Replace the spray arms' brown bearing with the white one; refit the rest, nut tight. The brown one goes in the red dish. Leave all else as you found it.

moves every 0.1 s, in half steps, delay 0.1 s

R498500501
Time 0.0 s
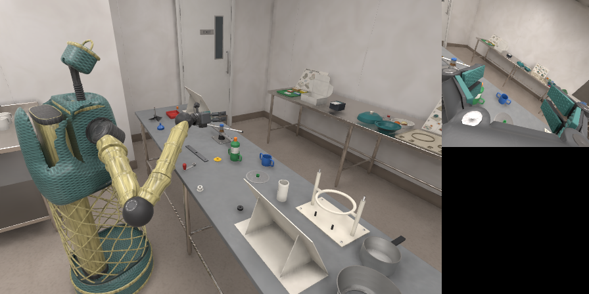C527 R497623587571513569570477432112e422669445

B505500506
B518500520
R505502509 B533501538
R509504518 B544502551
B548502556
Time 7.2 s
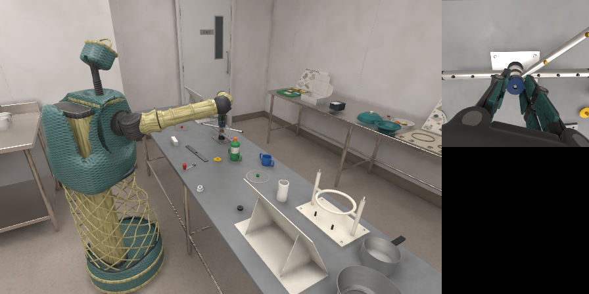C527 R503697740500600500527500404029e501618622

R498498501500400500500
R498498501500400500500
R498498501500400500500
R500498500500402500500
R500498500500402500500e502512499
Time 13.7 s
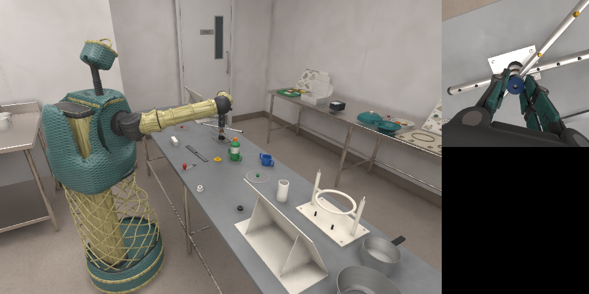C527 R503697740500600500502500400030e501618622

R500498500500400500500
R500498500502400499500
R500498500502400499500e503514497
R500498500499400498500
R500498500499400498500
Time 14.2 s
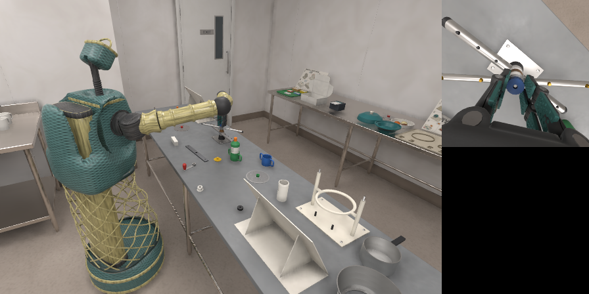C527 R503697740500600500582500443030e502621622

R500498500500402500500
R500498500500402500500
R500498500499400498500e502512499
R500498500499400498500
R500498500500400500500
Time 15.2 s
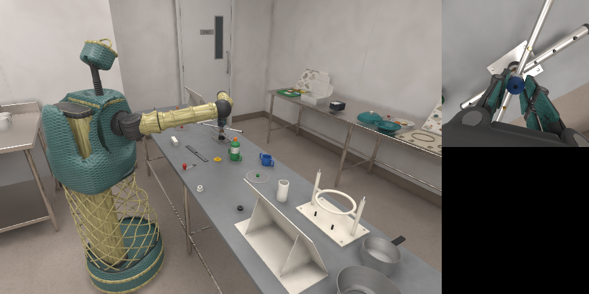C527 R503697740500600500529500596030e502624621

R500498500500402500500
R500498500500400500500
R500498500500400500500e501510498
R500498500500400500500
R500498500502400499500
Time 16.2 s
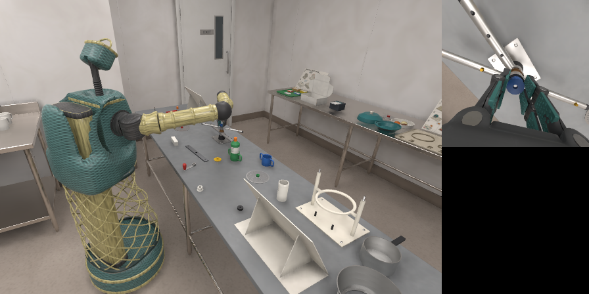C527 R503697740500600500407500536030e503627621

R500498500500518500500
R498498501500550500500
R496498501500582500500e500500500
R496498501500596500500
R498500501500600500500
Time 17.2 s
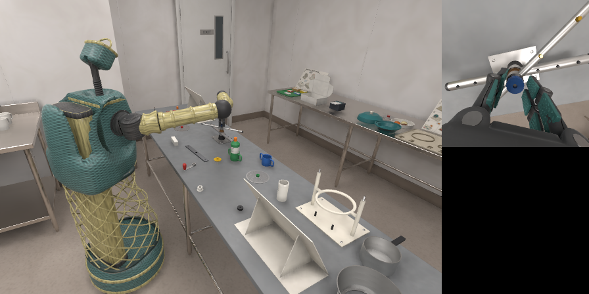C527 R503696741500600500510500599040e502625621

R500498500500600500500
R498500501501600502500
R498498501500598500500
R498498501500598500500e499496498
R498498501500600500500
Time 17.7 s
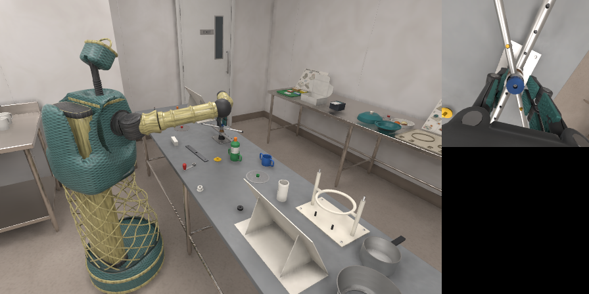C527 R503697740500600500587500550040e502623621

R498500501500600500500
R498498501502598499500
R498500501502600499500e499494498
R500500500500600500500
R500498500500600500500
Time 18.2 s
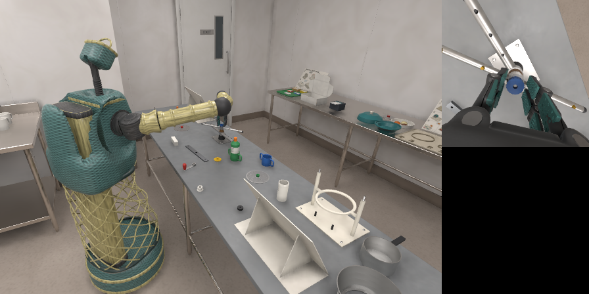C527 R503697740500600500591500459040e502621621

R498498501500600500500e493470506
R496500501501604502500e480426518
R496498501500606500500e467394524
R498494501500606500500e469412523
R499496498500606500500
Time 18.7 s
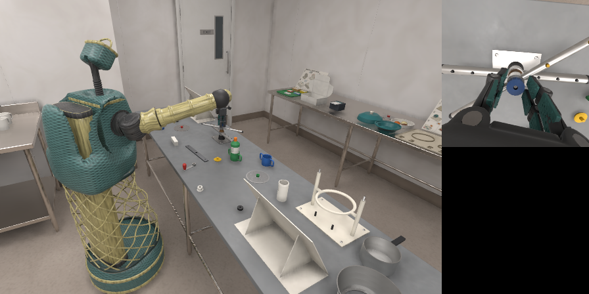C527 R503697741500600500518500402040e498606625

R501500498500606500500
R502500499500604500500
R499498502500602500500
R496498501500600500500
R498498499500570500500e482468516
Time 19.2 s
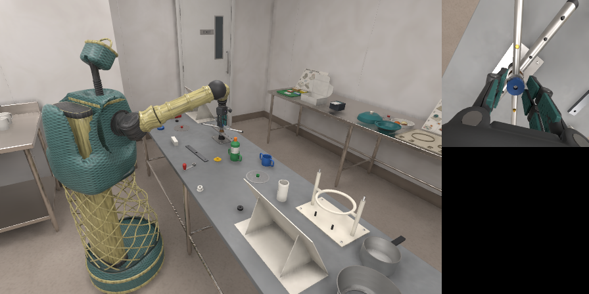C527 R503697740500600500427500431040e493597628

R499498498500532500483e484470515
R500498500500502500500
R498500501500478500500
R500500500500444500500
R498500501500414500500
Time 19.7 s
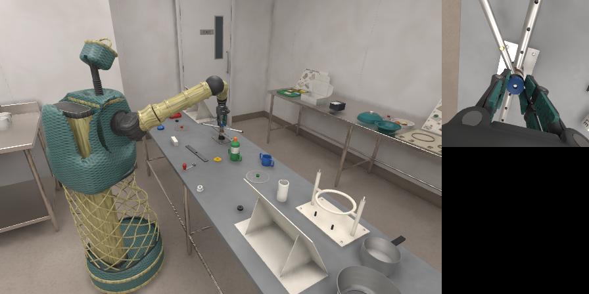C527 R503696740500600500412501452029e491592630

R498500501500398500500
R498500501500394500500
R498500501500396500500
R498500501500394500500
R498500501499394498500
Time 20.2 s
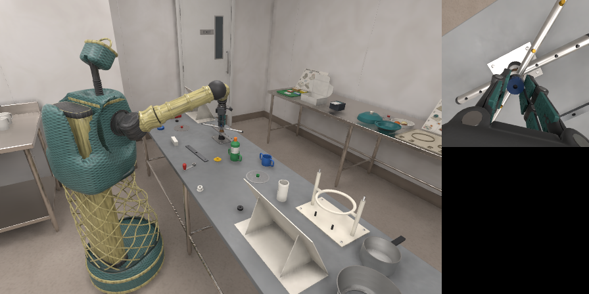C527 R503696740500600500483500401029e494598627

R498500501499396498500
R498500501500396500500
R498500501500396500500
R498500501500396500500
R500500500500394500500
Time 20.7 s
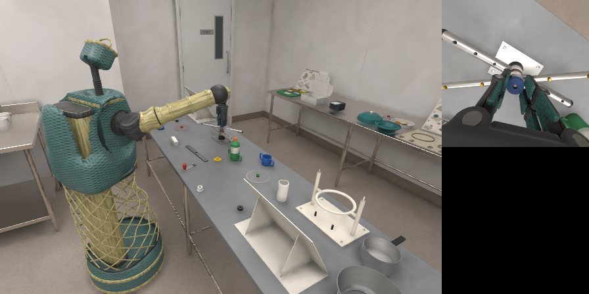C527 R503696740500600500573500432029e497604625

R498500501500394500500
R498500501499396498500e508524491
R498500501499396498500e510534493
R500500500500396500500
R500500500500396500500
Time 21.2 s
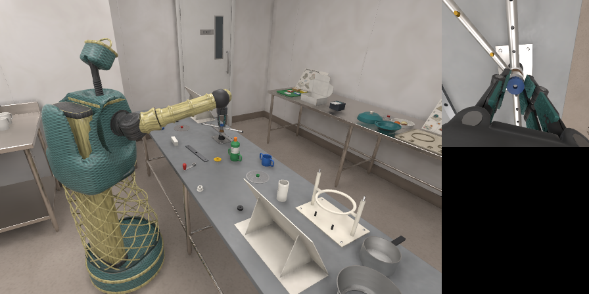C527 R503696740500600500597500524029e499610624

R500500500499396498500
R500500500499394498500
R500500500500396500500
R500500500500396500500
R500500500501396498500
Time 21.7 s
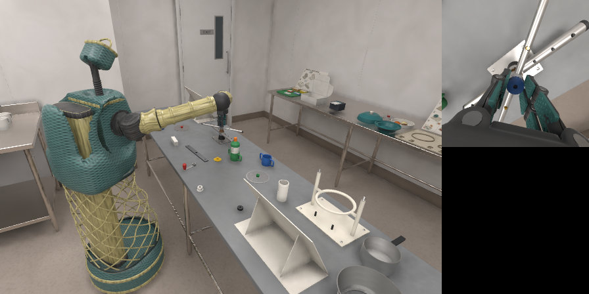C527 R503696740500600500533500594029e500614623

R500500500501396498500
R500500500500396500500
R500500500500398500500
R500500500500400500500e503514497
R500500500500400500500
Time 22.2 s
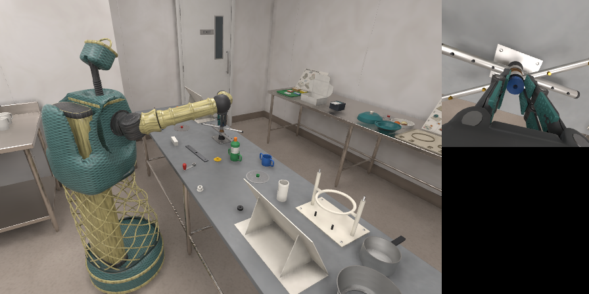C527 R503696740500600500440500580029e501617622

R500500500501418498500e506524492
R500500500501460498500
R500500500500490500500
hold
hold
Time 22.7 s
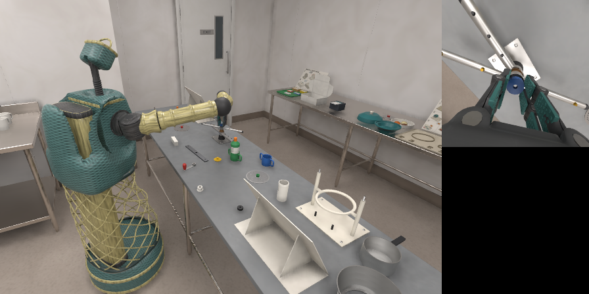C527 R503696740500600500407500536029e502621621

R500500500500506500511
R500500500500518500500
R498498501500550500500
R496498501500582500500
R496498501500598500500e490460509
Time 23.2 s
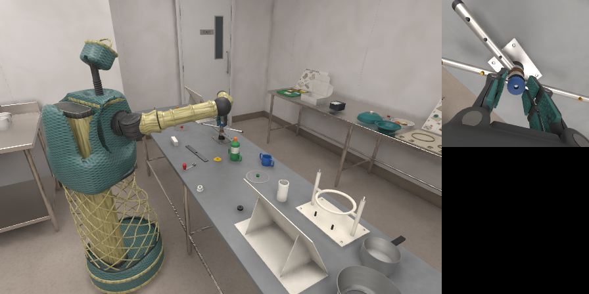C527 R503696740500600500415500552040e502620621

R498500501500604500500e480426518
R498496501500604500500e482434516
R498496501500604500500
R500500500500604500500
R502500499500604500500
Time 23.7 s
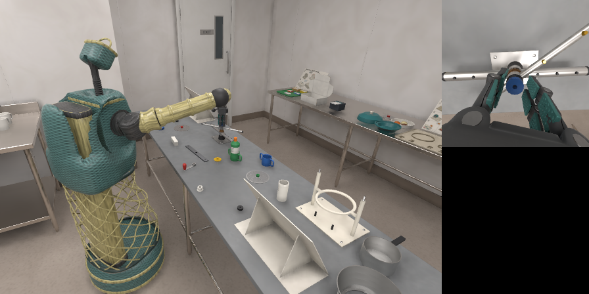C527 R503696740500600500494500600040e498607624

R500498500500604500500
R498496501500604500500
R496500501500604500500
R498500501500604500500
R500498500502604499500
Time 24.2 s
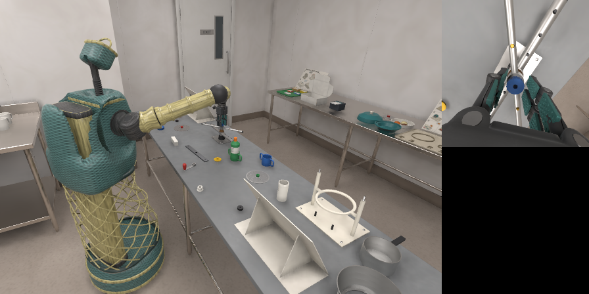C527 R503696740500600500581500559040e496603626

R499498498502606499500
R498498499500604500500
R498498501500604500500
R500500500500604500500
R498498501500604500500
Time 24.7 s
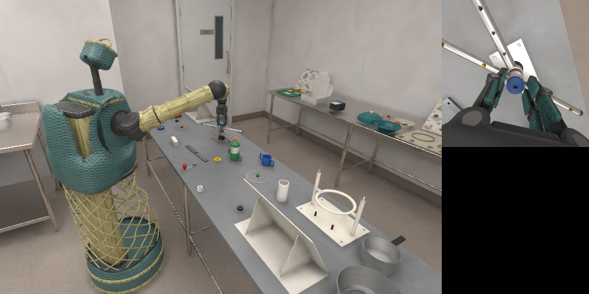C527 R503696740501600500594499465040e493597628

R498498501500604500500
R498500501500604500500
R500500500500604500500
R498500501500606500500e476466519
R498498501500608500500
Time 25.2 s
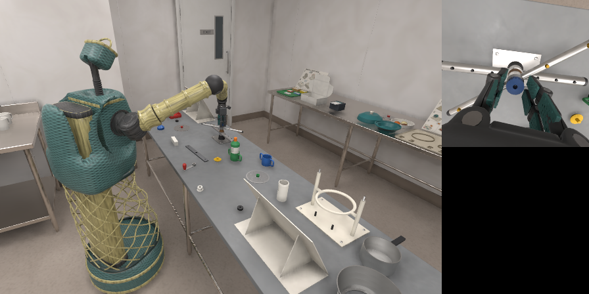C527 R503697740500600500522500403040e489590631

R498496501500610500500
R500498500500610500500
R499500498500608500500
R499500498500604500500
R498498501500574500500
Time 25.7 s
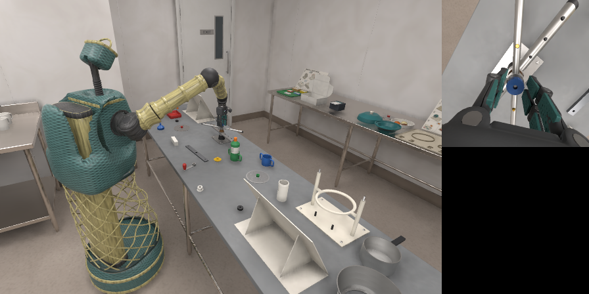C527 R503697740500600500428500431040e482581637

R498498501500534500483
R500498500500502500500
R500500500500478500500
R500500500500442500500
R500500500500408500500
